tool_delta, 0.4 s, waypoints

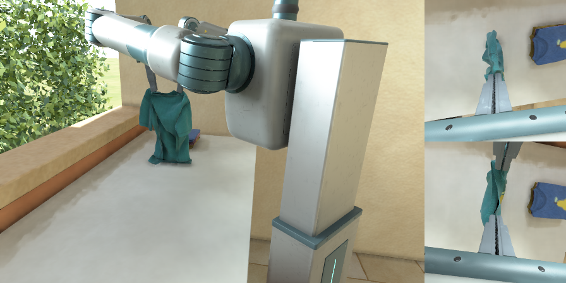R -133 185 1245, -15 99 7, 17 -5 98, 2. L -249 186 1262, 17 98 2, 17 -5 98, 3. Base. Camera 1339, 1 32 95, 100 -3 0

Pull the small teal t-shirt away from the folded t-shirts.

R509506446500500500501 L491508446500500500501 B500500500
